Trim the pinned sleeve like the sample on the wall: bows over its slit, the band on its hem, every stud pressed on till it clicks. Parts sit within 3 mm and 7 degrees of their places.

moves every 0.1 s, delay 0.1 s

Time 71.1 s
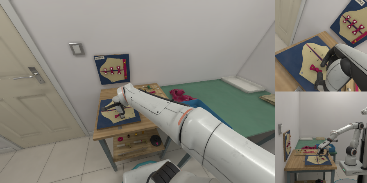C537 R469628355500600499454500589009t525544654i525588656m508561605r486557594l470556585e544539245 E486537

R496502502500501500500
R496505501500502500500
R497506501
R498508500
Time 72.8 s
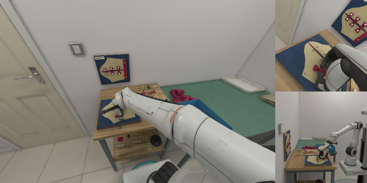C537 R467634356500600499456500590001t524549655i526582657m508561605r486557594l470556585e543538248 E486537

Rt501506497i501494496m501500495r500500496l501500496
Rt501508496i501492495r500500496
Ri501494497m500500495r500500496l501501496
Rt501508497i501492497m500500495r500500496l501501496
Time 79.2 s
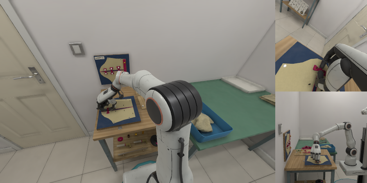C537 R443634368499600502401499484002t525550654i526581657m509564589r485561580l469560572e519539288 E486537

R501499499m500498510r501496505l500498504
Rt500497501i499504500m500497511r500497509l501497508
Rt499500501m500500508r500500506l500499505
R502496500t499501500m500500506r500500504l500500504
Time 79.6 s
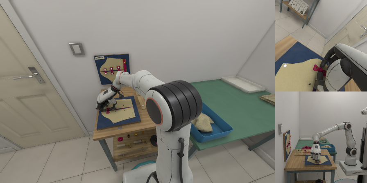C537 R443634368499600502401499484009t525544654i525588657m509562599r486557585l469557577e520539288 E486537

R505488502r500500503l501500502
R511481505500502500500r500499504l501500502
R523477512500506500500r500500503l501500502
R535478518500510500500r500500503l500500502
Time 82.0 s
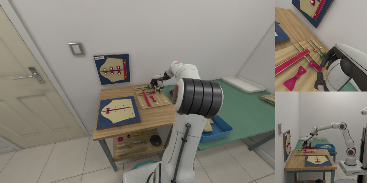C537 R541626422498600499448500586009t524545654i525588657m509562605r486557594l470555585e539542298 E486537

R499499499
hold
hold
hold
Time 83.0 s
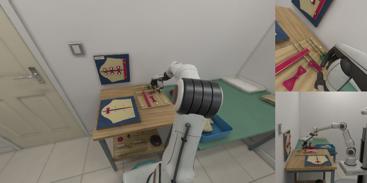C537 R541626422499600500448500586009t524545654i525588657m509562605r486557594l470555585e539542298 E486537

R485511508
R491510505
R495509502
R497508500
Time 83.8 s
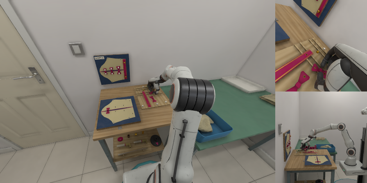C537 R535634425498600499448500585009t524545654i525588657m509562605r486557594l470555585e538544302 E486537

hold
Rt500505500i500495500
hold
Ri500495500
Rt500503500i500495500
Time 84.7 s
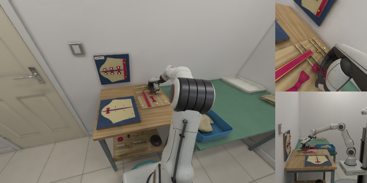C537 R535634425498600500448500585002t524549654i526582656m509562604r486557594l470555584e538544302 E486537

Rt501508497i501493497m500500495r500500496l501501496
Rm500500496r500500496l501501496
Rm500500496r500500496
Ri501493497m500500496r500501496l500501497
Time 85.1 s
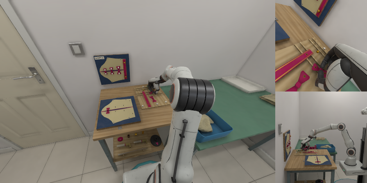C537 R535635425498600500448500585000t525551653i526581656m510562598r486557588l470556579e538544302 E486537

Ri501493497m500500496r500501496l500501497
R500495499t500507497m500500496r500501496l500501497
R500486499i501493497m500501496r499501496l500501497
R492478493500497500500
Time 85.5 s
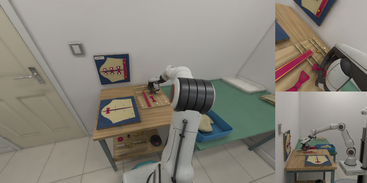C537 R535634425498600499448500585000t525552653i526580656m510562592r486558583l470558575e538544302 E486537

R478473484500492500500m500502498r499502498l500501498
R466474475500487500500
R459478470499483500500
R454484467499480500500t501508498i501493497r500502499
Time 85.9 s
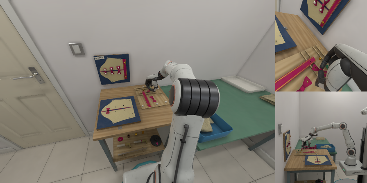C537 R526624419499600500438499579000t524552653i526580656m510564589r486559580l469559572e536541296 E486537

R453489466499478500500
R452492466499476501500
R452495466498476501500
R451498465498475501500
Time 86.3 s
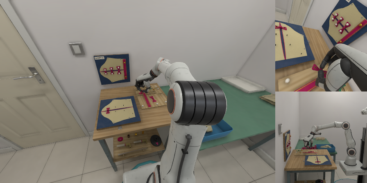C537 R506618405500600500416500555000t524553654i526580656m510564589r486561579l469559572e532539289 E486537

R452500465498475501500
R451503465498475501500
R451505465498476501500
R452508465498477501500
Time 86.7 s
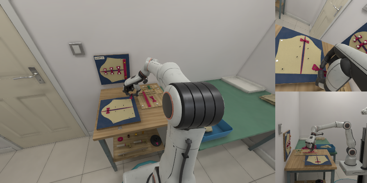C537 R485618390501600499402501520000t524553654i526580656m510564589r486561579l469559572e528538287 E486537

R452511465499478501500
R457514469499481501500
R464517474498485501500
R475517482498490501500
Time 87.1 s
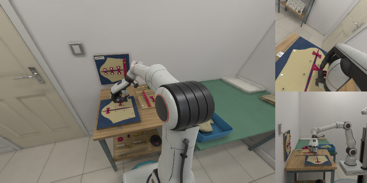C537 R464623375501600499401501487000t524553654i526580656m510564589r486561579l469559572e524538288 E486537

R485516489
R494511495500499502500
R499505498
R501500499500500501500
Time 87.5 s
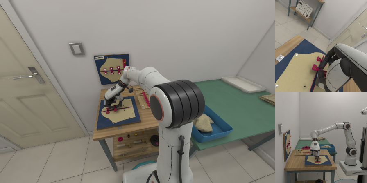C537 R457630370501600498402501478000t524553654i526580656m510564589r486561579l469559572e522539290 E486537

hold
hold
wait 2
R502500499
hold
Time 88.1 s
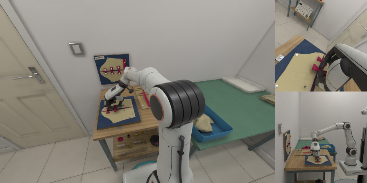C537 R457630370500600498402500478000t524553654i526580656m510564589r486561579l469559572e522539290 E486537

hold
R501499500
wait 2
R500500501498501499500
R500501502497502499500
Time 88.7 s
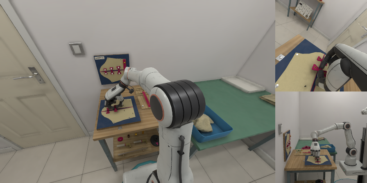C537 R457630370501600497402500478000t524553654i526580656m510564589r486561579l469559572e522539290 E486537

R500503501498502500500
R501503500499501500500
R501502499
R501502499
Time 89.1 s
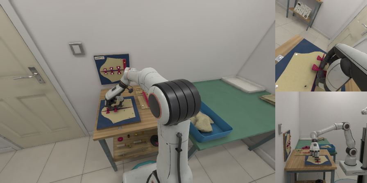C537 R457632370502600494402500481000t524553654i526580656m510564589r486561579l469559572e521540292 E486537

R501504499
R501505499
R501506499
R501499499
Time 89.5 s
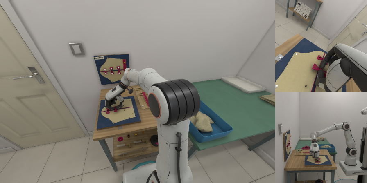C537 R457633370501600494402500481000t524553654i526580656m510564589r486561579l469559572e521540293 E486537

R501497499
hold
hold
hold
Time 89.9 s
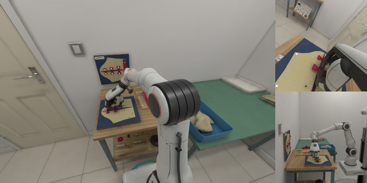C537 R457632370502600494402500481000t524553654i526580656m510564589r486561579l469559572e521540292 E486537

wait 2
R501502499
R501504499
R501505500
R501503500
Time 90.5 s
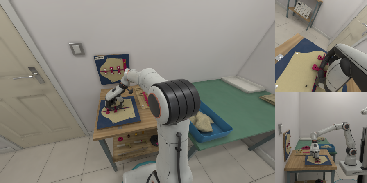C537 R457633370502600494402500480000t524553654i526580656m510564589r486561579l469559572e521540293 E486537

hold
hold
R501499500
hold
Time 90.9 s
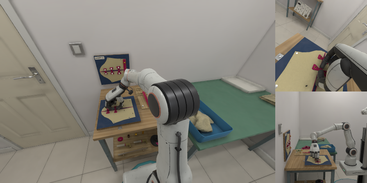C537 R457634370502600495402500481000t524553654i526580656m510564589r486561579l469559572e521540293 E486537

hold
hold
Rt502507497
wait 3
Rt501506497i501494497
Rt500502499i500498499
Rt500499500i500501500
Ri500501500r501500500l499500500
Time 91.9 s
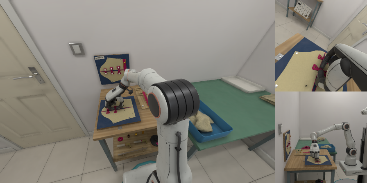C537 R457634371502600494402500480000t525553654i526580656m510564589r486561579l469559572e521540293 E486537

Rt500498500i500501500
Rt500497500i500502500
Rt500495500i499505500m500499502r500499501l501499501
Rt500495501i499506500m500499507r499499505l501500504
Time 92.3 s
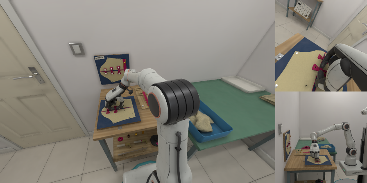C537 R457634371502600494402500480003t525550654i526583657m510564589r487561579l468559572e521540293 E486537

Rm500497510r499498505l501498505
Rm499498510r499497509l501498508
R500498499i500504501m499500503r500499506l501499505
R502492500m500500503r500500505l500500504
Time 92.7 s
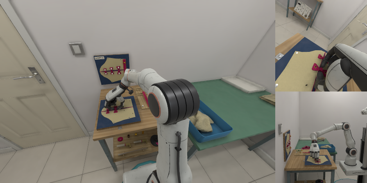C537 R457634371501600494402500480008t525545655i525587656m509561600r486558588l469556579e521540293 E486537

R507485502m500500503r500500503l500500502
R519479508i499500500m500500503r500500503l500500502
R532476514501499500500i500498500m500501503l501500502
R544479520501498500500r500499502
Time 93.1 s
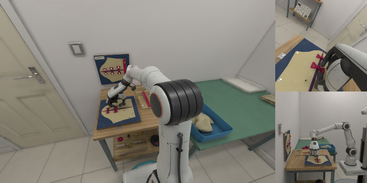C537 R463627373501600495402500480009t525545655i525590657m509561603r486558592l469557582e522540292 E486537

R552483524500497500500l501499501
R555488525500497500500l501499501
R557491526501497500500
R558495526501497499500
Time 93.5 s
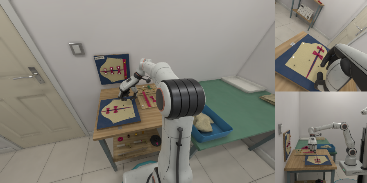C537 R484620384500600497403499476009t525545655i525588657m509562605r486557594l470556584e527541296 E486537

R557498526500497499500
R556501526500496499500
R557504526501496499500
R557507526501497499500
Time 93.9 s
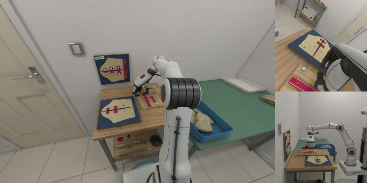C537 R509619395499600498404498471009t525545655i525588657m509562605r486557594l470556584e533546307 E486537

R556510525501498499500
R549513523500498499500
R540514518500498499500
R528513512
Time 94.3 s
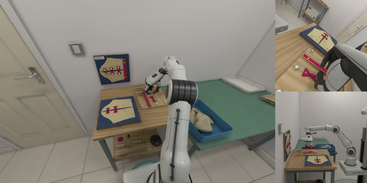C537 R531624406498600499405498468009t525545655i525588657m509562605r486557594l470556584e541555320 E486537

R517511507501499499500
R508507503
hold
hold
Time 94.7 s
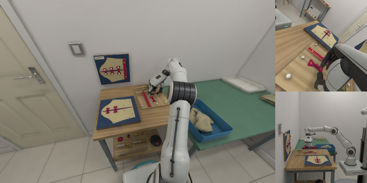C537 R538628409499600500406498467009t525545655i525588657m509562605r486557594l470556584e545560325 E486537

hold
hold
hold
R499499499
hold
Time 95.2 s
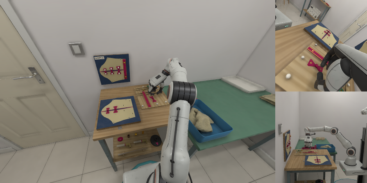C537 R538628409499600500406499467009t525545655i525588657m509562605r486557594l470556584e545560325 E486537

hold
hold
R493504493
R487509487
R487510487500499499500
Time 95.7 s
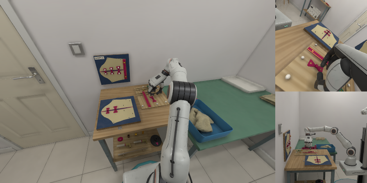C537 R536629408499600500406499467009t525545655i525588657m509562605r486557594l470556584e544559324 E486537

R492509491
R496509495
R499508498
R500507499
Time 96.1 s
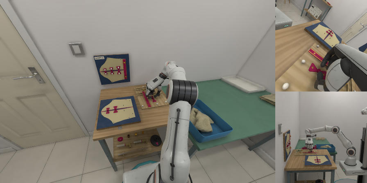C537 R533634404500600500406500466009t525545655i525588657m509562605r486557594l470556584e542555321 E486537

R500506499
R500503499
hold
hold
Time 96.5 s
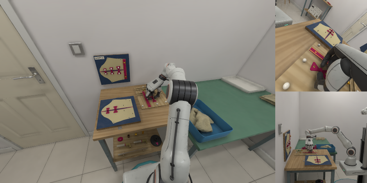C537 R532636404500600500406500466009t525545655i525588657m509562605r486557594l470556584e542556321 E486537

Rt500505500i500495500
hold
Ri501494500
Rt500503500i501494500
Rt500499499i500498499
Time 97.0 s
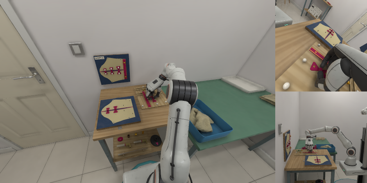C537 R533636404500600500406500466002t525549655i525584657m509562605r486557594l470556584e542556321 E486537

Rt500503497i500496497m500500498r500501498l500500498
Rt501506496i501494495m500500495r500500496l500500496
Rt501508496i501493496r500500496l501501496
Rt501508497i501493497m500500495r500500496l501501496
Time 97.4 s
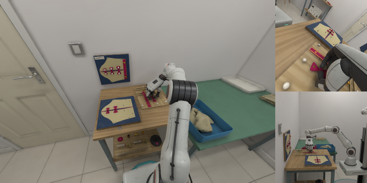C537 R533636404500600500406500466001t525550653i526581656m509562602r486557592l470556582e542556321 E486537

Rm500500496r500500496l501501497
Ri501493497m500500496r500500496l500501497
Rm500500496r500501496l500501497
Rt500507498i501493497m500500496r500501496l500501497
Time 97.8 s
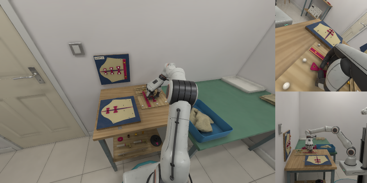C537 R533636404500600500406500466000t525551653i526580656m509562597r486557587l470557578e542556321 E486537

R500495499i501493497m500500496r499501496l500501497
R500487499t501507498m500500496r499501497l500501497
R491479495
R477475488500501500500t501507497i501492496m500502498r500502498l500501499
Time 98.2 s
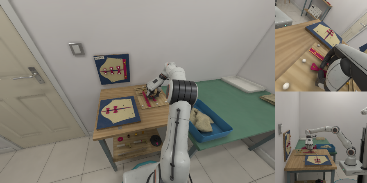C537 R532634404500600500406500466000t525552653i526580656m509562591r486558582l469559574e542555320 E486537

R464474481500502500500
R456478477500503500500
R452485475499504500500r499502499
R451490474499504500500
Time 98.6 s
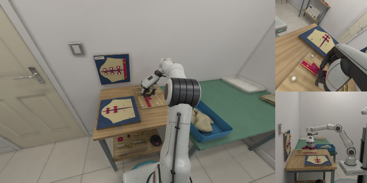C537 R518624397500600500405500469000t525552654i526580656m509564589r486560580l469560572e536548311 E486537

R449494473500504500500
R450497474500504501500
R450501474500504501500
R450505474500504501500
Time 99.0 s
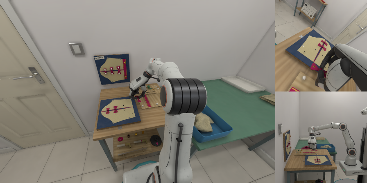C537 R496621386501600499403501475000t525552653i526580656m509564589r485561580l469560572e530542298 E486537

R453509475500503502500
R462512480501502502500
R474514486501502502500
R485514491
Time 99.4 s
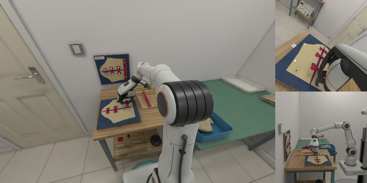C537 R477625376502600499402501479000t525552653i526580656m509564589r485561580l469560572e526539290 E486537

R494510496
hold
R501501500
hold
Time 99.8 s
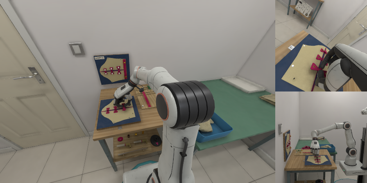C537 R472630373500600499402500480000t525552653i526580656m509564589r485561580l469560572e525539289 E486537

hold
hold
hold
R501499500
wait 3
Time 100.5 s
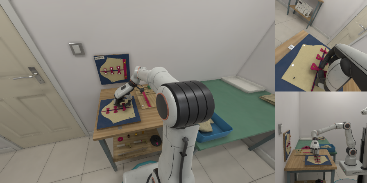C537 R472630374500600499402500480000t525552653i526580656m509564589r485561580l469560572e526539289 E486537

R501500500
R501502500499500499500
R500503500498500499500
R500503500
R500503500
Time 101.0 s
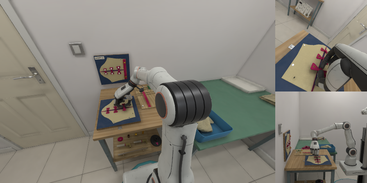C537 R472631374501600497402500480000t525552653i526580656m509564589r485561580l469560572e525539290 E486537

R501502499
R501503499
R501504499
R501506499
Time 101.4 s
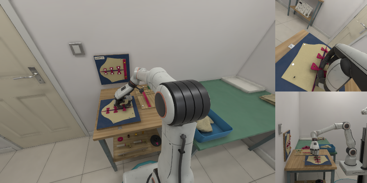C537 R472632374501600497402500480000t525552653i526580656m509564589r485561580l469560572e525539291 E486537

R501499499
hold
hold
hold
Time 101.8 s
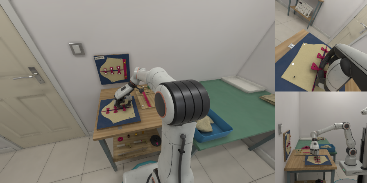C537 R472632374501600497402500480000t524552653i526580656m509564589r485561580l469560572e525539291 E486537

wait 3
R501498498
R501497498502500501500
R501497498508502502500
R501497497513503503500t502508497i501492497
R501497497510502502500
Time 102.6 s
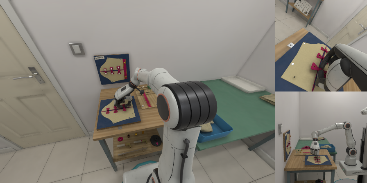C537 R472632374499600505402500482000t524552653i526580656m509564589r485561580l469560572e526538288 E486537

R501498498505501501500
R500500499
R500501499
R501503499
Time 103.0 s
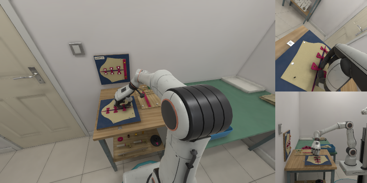C537 R472632374498599511401500484000t524553654i526579657m509564589r485561580l469560572e527537282 E486537

R501505499
R500499499
hold
hold
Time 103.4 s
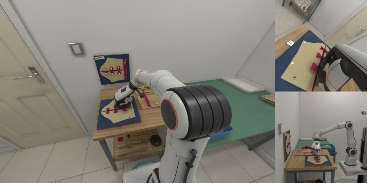C537 R472632375498599511401500484000t524553654i526579656m509564589r485561580l469560572e527537282 E486537

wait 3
R501500499
R501501499
R501503499
R501505499
R501506498
R501499499t503507498
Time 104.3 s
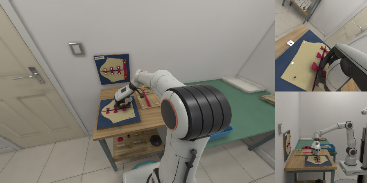C537 R472633375498599511401500484000t524553653i526579656m509564589r485561580l469560572e527537282 E486537

hold
hold
hold
hold
